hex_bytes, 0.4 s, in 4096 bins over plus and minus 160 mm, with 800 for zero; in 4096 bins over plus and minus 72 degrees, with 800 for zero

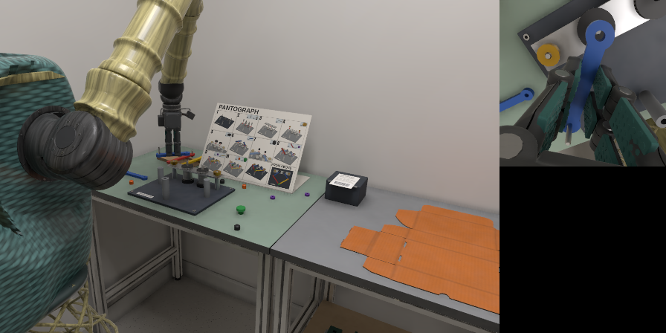R -269 425 1322, -1 100 0, 28 0 -96, 15. Base. Camera 563, 1 34 94, 100 -3 0

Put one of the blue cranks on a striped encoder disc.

81380F89E800802808FEE800800800
